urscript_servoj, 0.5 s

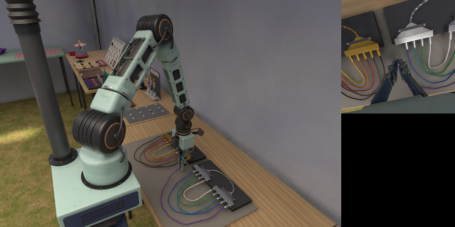R joints -33 47 -10 121 29 15 -4, 388 166 55, -1 0 -100, 4 -100 0, 8. Torso joints 447. Base. Camera -49 -586 791, 40 79 -47, 89 -46 -1
servoj([-0.5765, 0.8116, -0.1672, 2.1069, 0.5019, 0.2671, -0.0712])
rq_move(240)
set_torso([0.447])
set_base([0.000, 0.000, 0.0000])

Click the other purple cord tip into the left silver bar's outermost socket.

servoj([-0.5844, 0.8127, -0.1738, 2.1053, 0.5169, 0.2697, -0.0453])
rq_move(255)
set_base([0.000, 0.000, 0.0002])
